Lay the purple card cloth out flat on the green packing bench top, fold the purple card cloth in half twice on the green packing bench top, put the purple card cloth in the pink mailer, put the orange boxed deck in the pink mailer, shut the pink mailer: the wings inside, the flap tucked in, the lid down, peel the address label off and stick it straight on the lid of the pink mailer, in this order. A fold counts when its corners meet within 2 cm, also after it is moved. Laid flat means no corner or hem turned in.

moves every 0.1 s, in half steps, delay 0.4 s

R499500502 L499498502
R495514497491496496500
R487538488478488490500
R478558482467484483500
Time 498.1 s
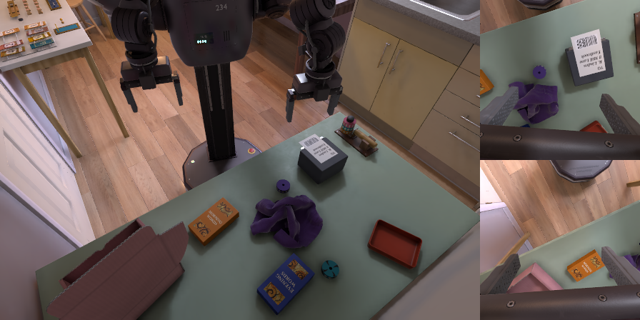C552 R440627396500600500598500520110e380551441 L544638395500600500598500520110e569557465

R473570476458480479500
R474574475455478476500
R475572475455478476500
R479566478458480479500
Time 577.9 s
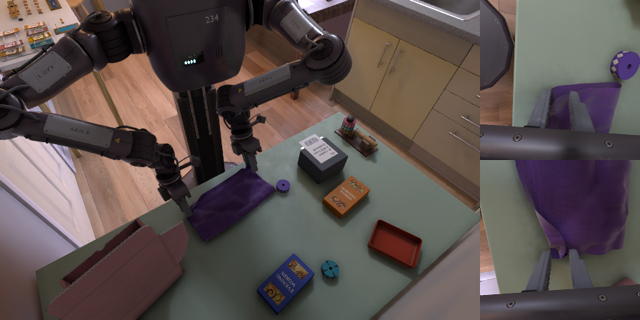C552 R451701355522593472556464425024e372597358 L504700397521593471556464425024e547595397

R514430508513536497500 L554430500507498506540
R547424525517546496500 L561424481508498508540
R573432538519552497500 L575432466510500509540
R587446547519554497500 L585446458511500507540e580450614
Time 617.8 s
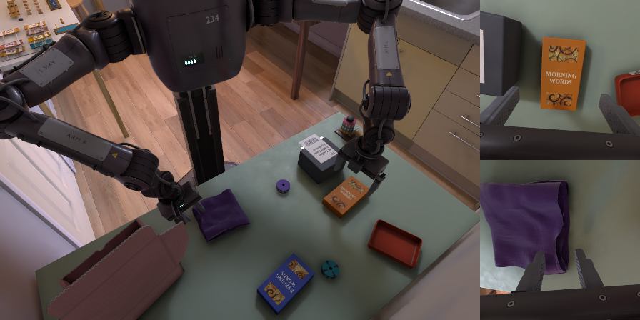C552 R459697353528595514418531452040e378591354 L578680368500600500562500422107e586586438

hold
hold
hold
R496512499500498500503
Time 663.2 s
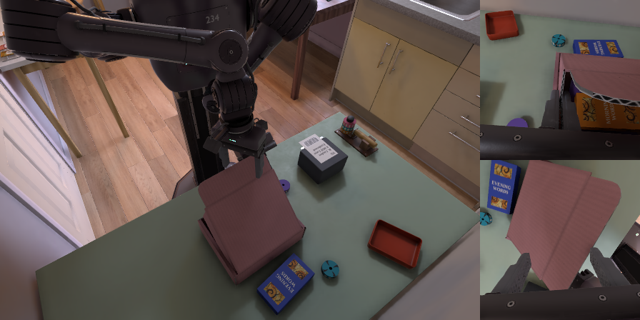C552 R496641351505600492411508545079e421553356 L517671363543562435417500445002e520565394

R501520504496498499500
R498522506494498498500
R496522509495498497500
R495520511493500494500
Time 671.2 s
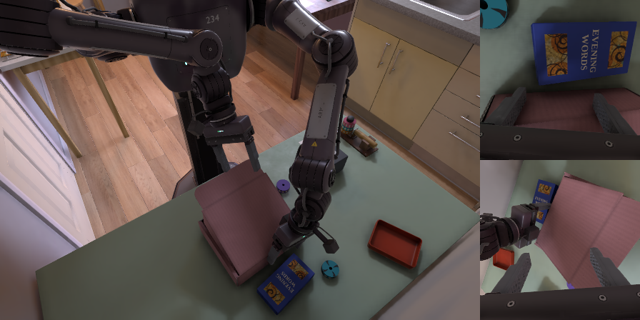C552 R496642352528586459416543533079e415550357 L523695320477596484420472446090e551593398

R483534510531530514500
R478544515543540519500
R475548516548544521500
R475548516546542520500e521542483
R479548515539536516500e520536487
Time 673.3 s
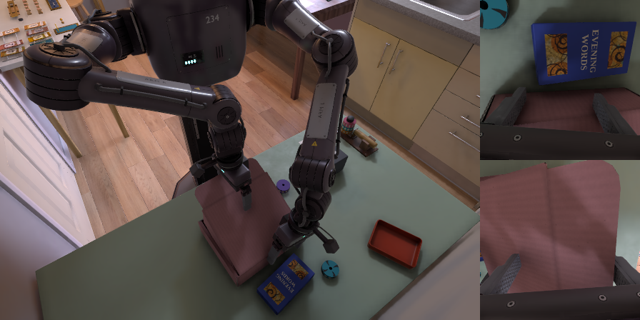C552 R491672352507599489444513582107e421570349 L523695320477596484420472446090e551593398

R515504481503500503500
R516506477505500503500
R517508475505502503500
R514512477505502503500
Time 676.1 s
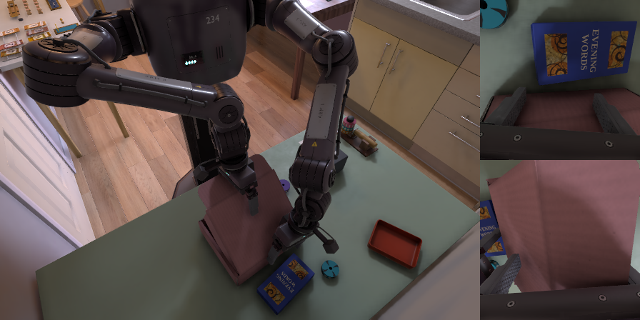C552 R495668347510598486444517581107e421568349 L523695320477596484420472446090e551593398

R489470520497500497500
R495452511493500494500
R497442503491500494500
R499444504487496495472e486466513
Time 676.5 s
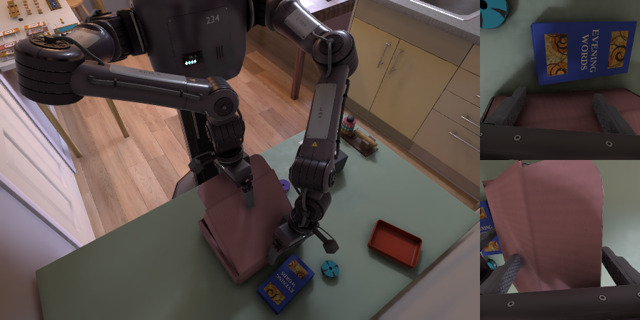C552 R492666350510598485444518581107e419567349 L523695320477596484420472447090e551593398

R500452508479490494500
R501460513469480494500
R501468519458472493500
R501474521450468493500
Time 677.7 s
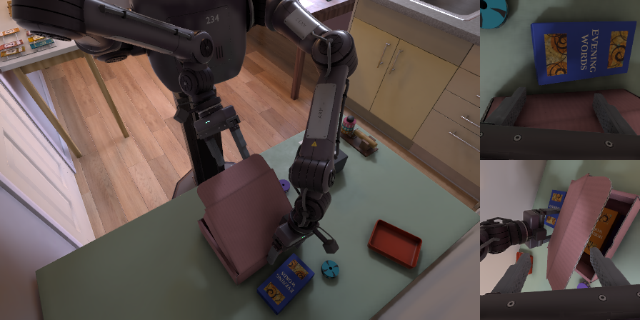C552 R491642360540568439428565525079e427545362 L523695320477596484420472447090e551594398

hold
R499498504
R502498499498500499500
R508496494497500497500
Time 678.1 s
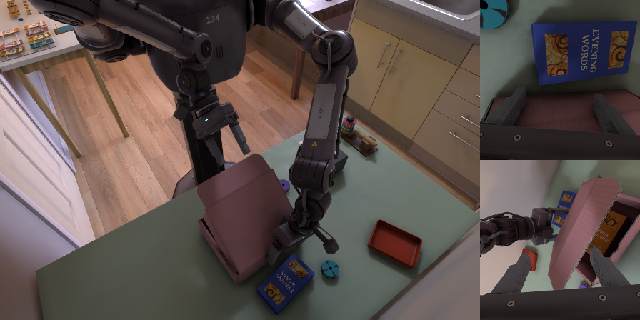C552 R491642361544564437427566517079e432542366 L523695320477596484420472447090e551594398

R509500490495500497500
R509504488
R506512493496500499500
R502520501495500497500
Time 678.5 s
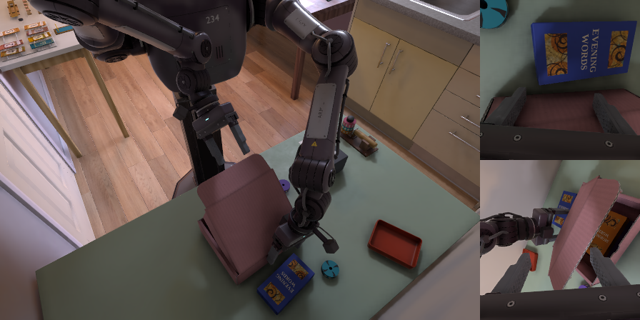C552 R491641360544564437427567517079e432542366 L523695320477596484420472447090e551594398

R498526506493500494500e554512514
R498528506491500494500e571506531
R499528502491500494500e571516531
R500528500491500494500
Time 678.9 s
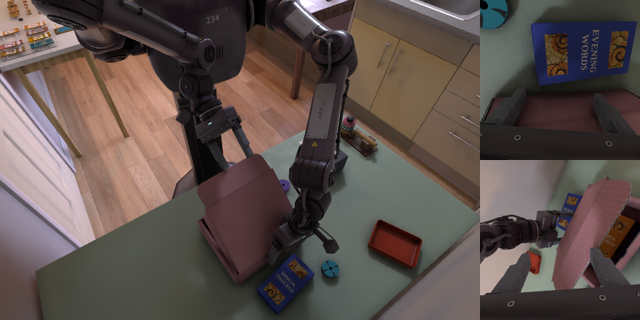C552 R493642358545561435429568515079e434544365 L523695320477596484420472447090e551594398

R503528497491500494500
R503530495493500496500
R506528491495500497500
R507526487
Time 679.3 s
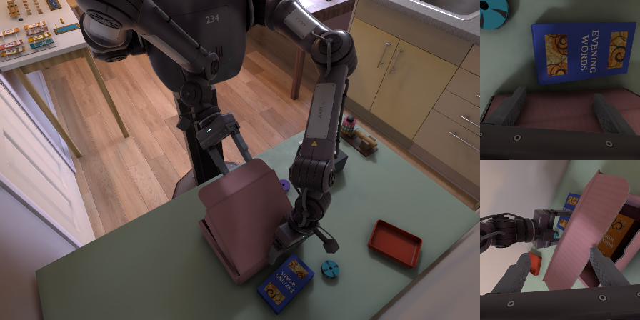C552 R493649358548555432432572511079e448546371 L523695320477596484420472446090e551594398

R510524486e493522478
R510522484502500501500e478516472
R508518486504500501500e472508472
R504512491501500502500e472502472
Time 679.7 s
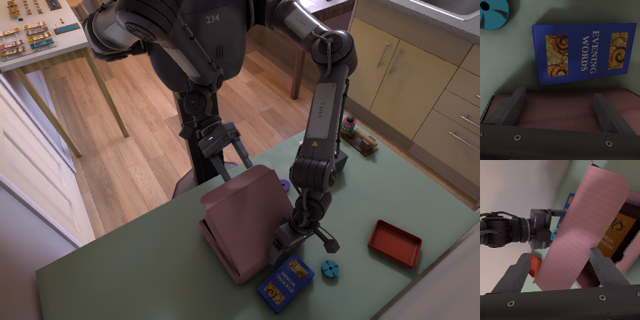C552 R494655357549551429434574507079e459554373 L524695320477596484420472446090e551594398

R501506496501500502500e478504480
hold
hold
R497500497503500503500
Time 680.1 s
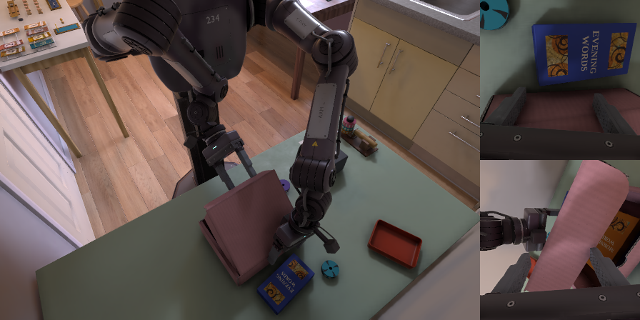C552 R496660354549552430433574509079e457558369 L523695319477596484420472446090e551594398

R497502495511500507500
R498502493519502513500
R498502491527500517500
R502502492528498518500
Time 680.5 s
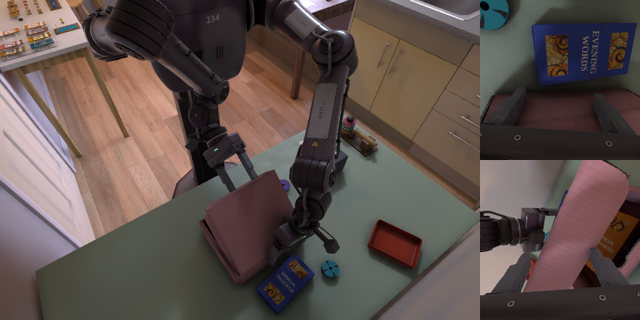C552 R497661353548553430432573509079e455558367 L523695320477596484420472446090e551593398

R504502493530498518500
R506502493532500521500
R507504496530500520500e459506483
R505506495530498518500e465522476
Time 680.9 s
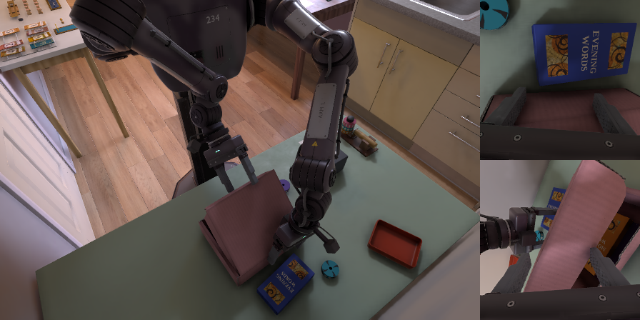C552 R496662352541567438426564520079e442550364 L523695320477596484420472446090e551594398

R505508495530498518500
R503508495530500520500
R502512499527500517500
R502520501518498511500
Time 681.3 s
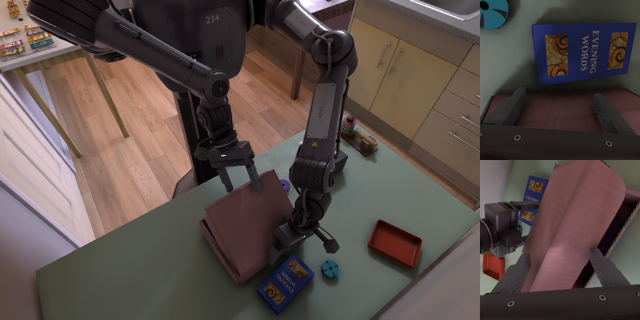C552 R497662350531583453418548532080e431548361 L523695320477596484420472446090e551594398

R499528504
R498534508497500497500
R496536507488500491500e504532485
R496536507482498489500e499542479
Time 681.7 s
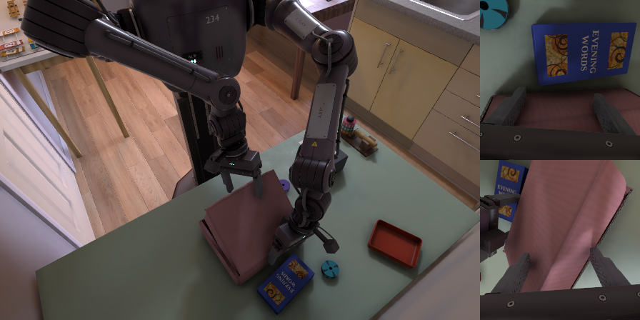C552 R498665349515596476412524541080e429552358 L523695319477596484420472446090e551593398

R494534509482498489500e503540482
R496528507486500490500e504534486
R497518505491500494500e501526490
R499508504e500516494
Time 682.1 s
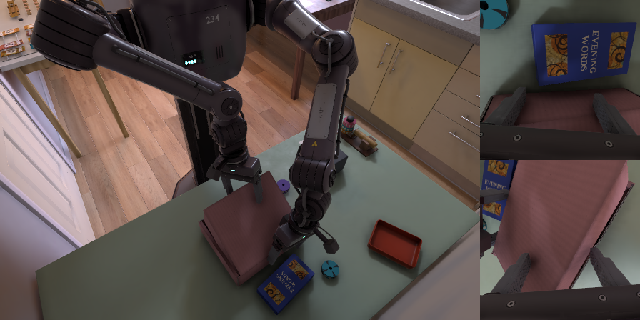C552 R497672350517596476412526541080e430556356 L523695320477596484420472446090e551593398

hold
hold
R499506502
R499512504
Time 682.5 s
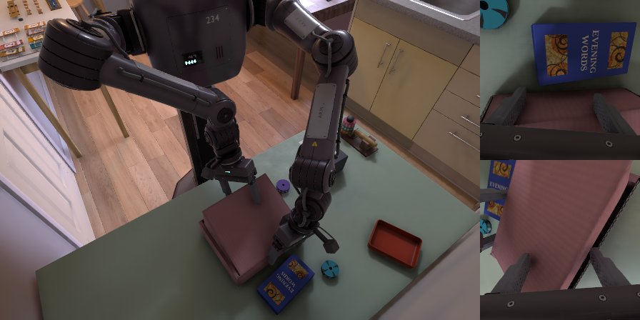C552 R496677351523591466414535538080e430563353 L523695320477596484420472446090e551594398

R496518507507498506500
R496522509515498512500
R496518507523498516500e498526491
R497512505528498520500e495534488
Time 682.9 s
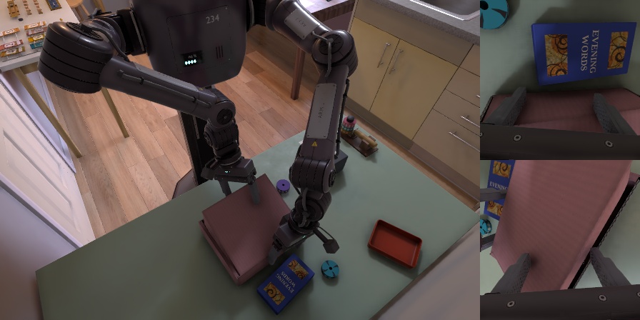C552 R496678352523591466415536537080e430564352 L523695320477596484420472446090e551593398

R494512507529500522500
R496508507521500516500
hold
hold
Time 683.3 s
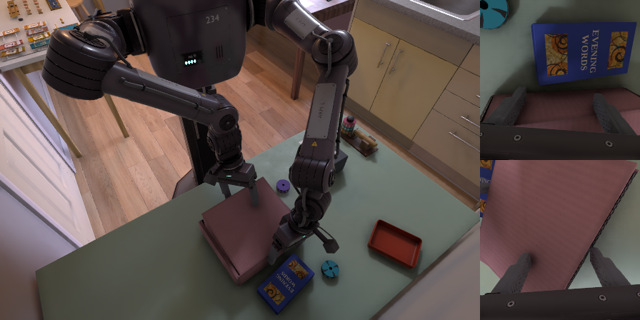C552 R495682353517595476412526540079e430567351 L523695320477596484420472446090e551594398

R499498502500500500500
hold
hold
hold
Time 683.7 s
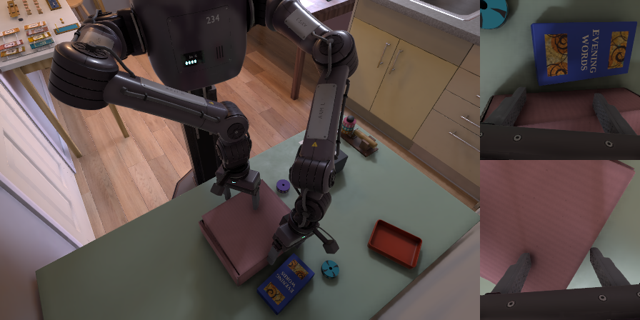C552 R495683353507599490410511543079e431570350 L523695320477596484420472446090e551593398

hold
R497502503503500503500
R497506505511500507500
R496514507517500513500
R496518507523498516500
R496516507521498514500
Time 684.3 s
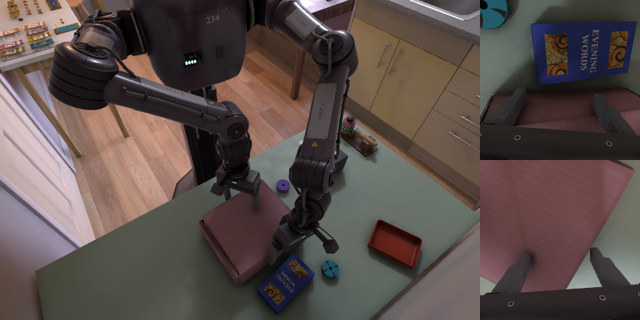C552 R495683353507599490410510543079e431570350 L523695320477596484420472446090e551593398

R498510508514500510500
R496508507507500506500
R497506505
hold
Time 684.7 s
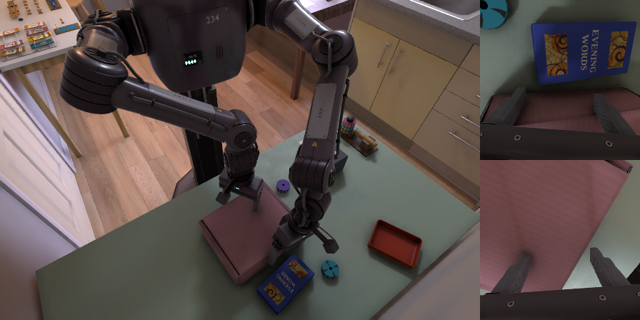C552 R495685354498600504410497543079e434573351 L523695320477596484420472446090e551593398

hold
R491492504 L503486503
R482478499501498502460 L507472504
R470452488500492500460 L515450504
R458430479497484497460 L523438508498496499480
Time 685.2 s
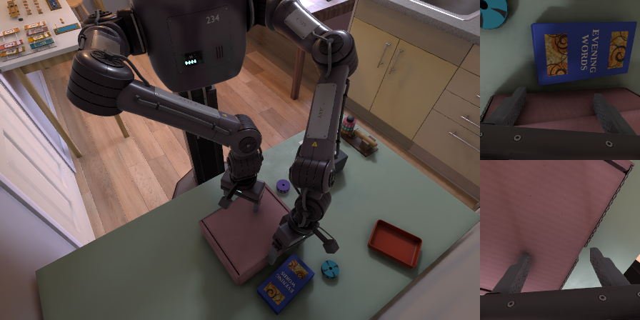C552 R495686354495600507410493543079e436575351 L523695320477596484420472446090e551593398

R447424466491476494460e436438506 L536442530492478500500e568480547
R445430459492470492468e431442511 L550454554484460500500e605494581
R458448464493476494500e444460510 L562466572476448504500e614502610
R469466475495484497500 L564472581473442508500
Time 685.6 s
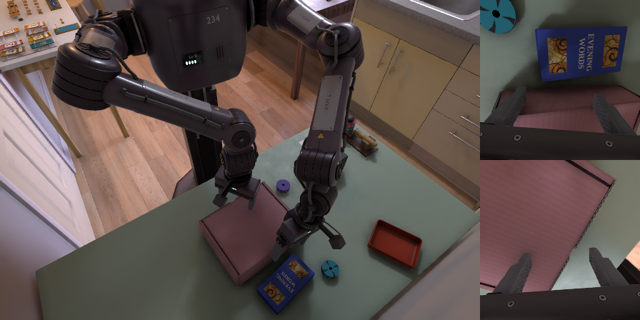C552 R491681353495600508409492540077e432571350 L525689320477596484420472446090e554590400

R485482488496490499500 L565476585470440513500
L565478585469442517500
L561478582468446521500
L558478579468450521500
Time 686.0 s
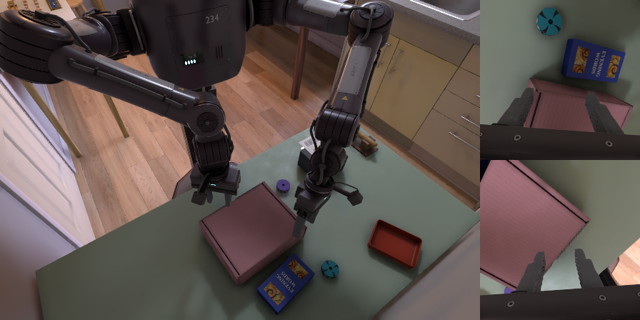C552 R480665344500600501402500521038e416558352 L538678332484592464442462428070e575586418

L545482563475462518500
L529488541482478512500
L512496518492490506500
L501500504
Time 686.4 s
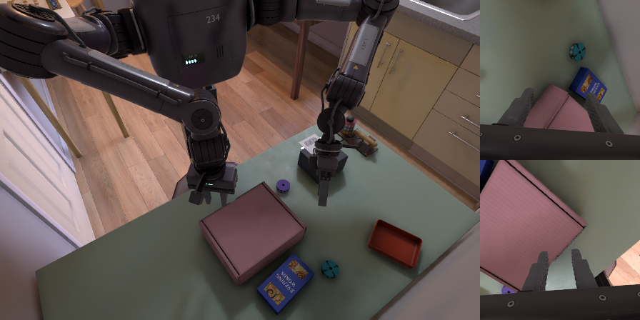C552 R479664343500600500402500518030e414557353 L552673350495578438482438423070e590591451

L498498499500500500500
L499498502
hold
hold
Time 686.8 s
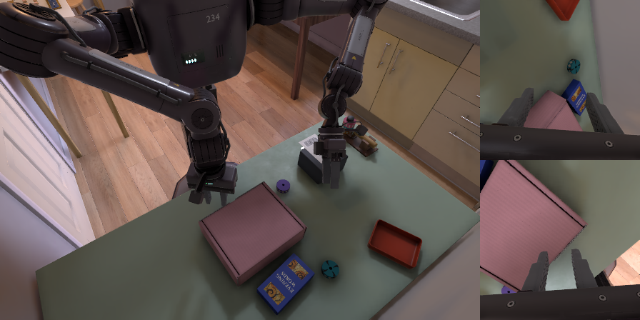C552 R479664343500600500402500518030e414557353 L558671358499571429499429429070e591593471

R496498501 L496498501
L494500500
hold
hold
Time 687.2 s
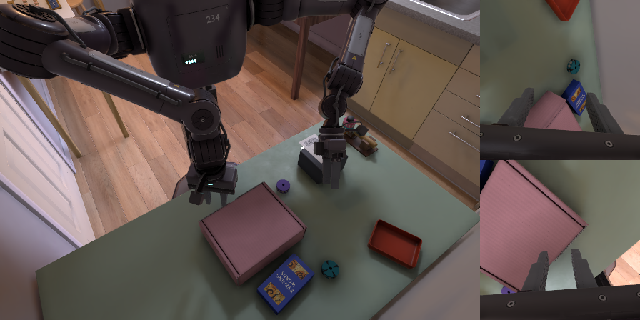C552 R479664343500600500402500518030e414557353 L558671358499571429499429429070e591593471

hold
B499499503
B496494512
B492487525
B488480539
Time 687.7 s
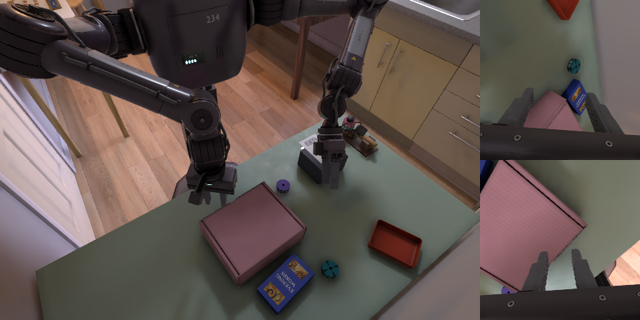C552 R478664342500600500402500518030e414557353 L557671358499571429499429429070e591593471

B484474550
B482469559
R496498501 B480465567
B479463571
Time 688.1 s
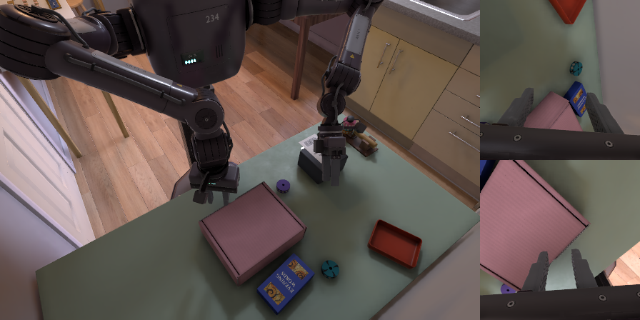C552 R480664344500600500401500514030e415557352 L559671362501571429502429429070e587593476

B479462572
B480463570
B481466566
B482470559
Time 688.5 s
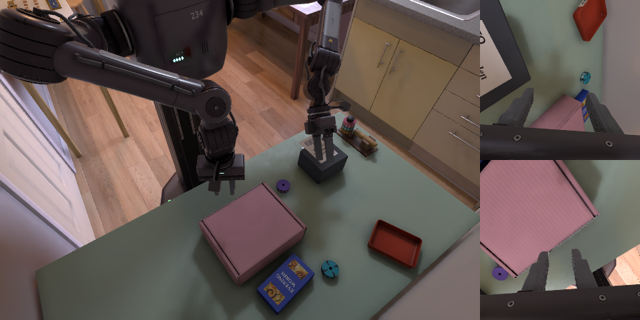C552 R484664351500600500400500496030e419557347 L558671384514571431514429431070e567593501

B485475549
B488481538
B492488525
B497495511
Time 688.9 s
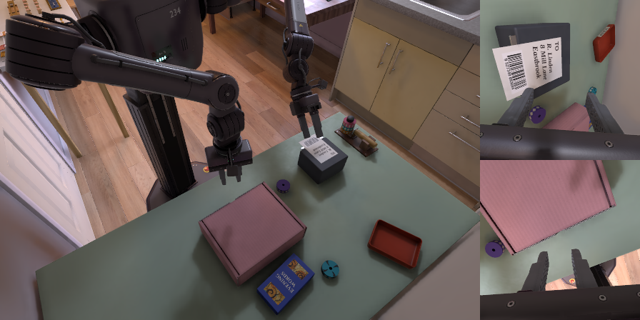C552 R488664361500600500403500475030e426557343 L553671408529571435529429436070e537593524

hold
hold
hold
hold
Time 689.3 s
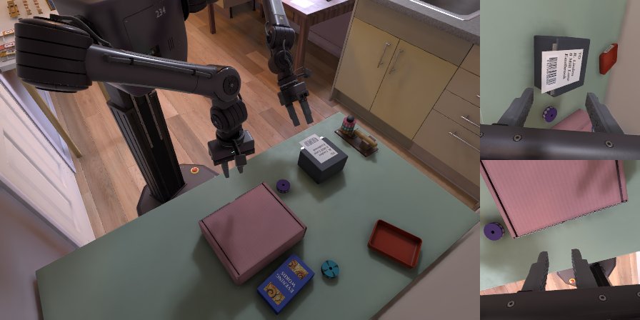C552 R489664366500600500407500463030e430557341 L548671422537571440537429440070e517593535

hold
hold
hold
hold
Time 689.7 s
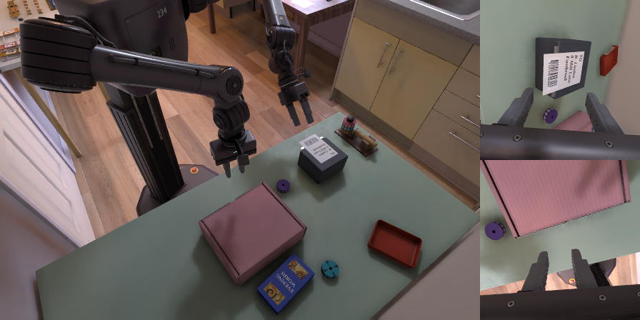C552 R491664367500600500407500463030e430557341 L549671422537571440537429440070e517593535

hold
L505508495
L513520489500498500500
L522532481
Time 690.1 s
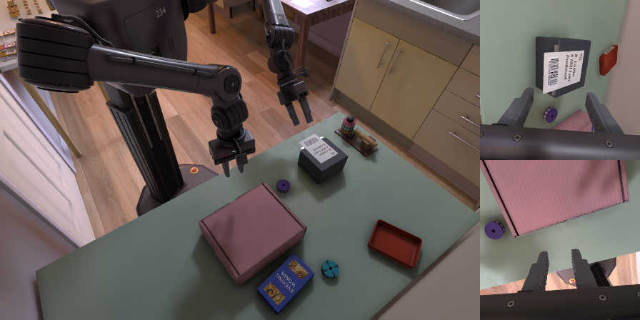C552 R490664367500600500407500463030e430557341 L548671422537571440537429440070e517593535

L525540474501498498500
L523538469501498498500
L516534471
L511524480
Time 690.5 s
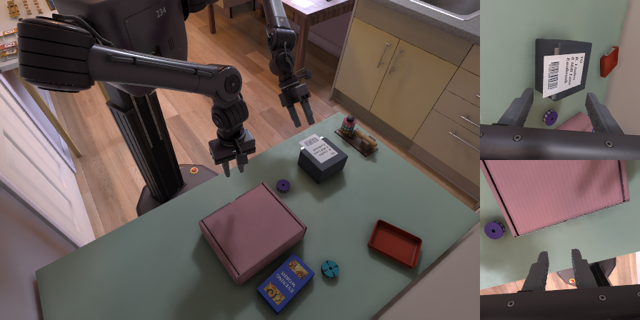C552 R490664367500600500407500463030e430557341 L550673421537571440538429440070e518594533

L505514489500500500460
L501504496500500500460
L496498499500500500460
L496494501
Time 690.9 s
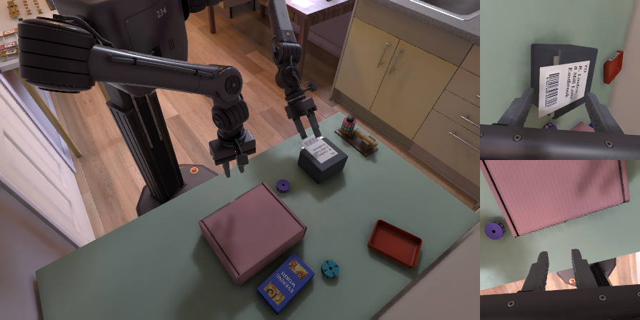C552 R490664367500600500407500463030e430557341 L556682415538571440538429440070e523597524

L495492503500500500460
L495490503498500499460
L498488499499500498470
L498492499
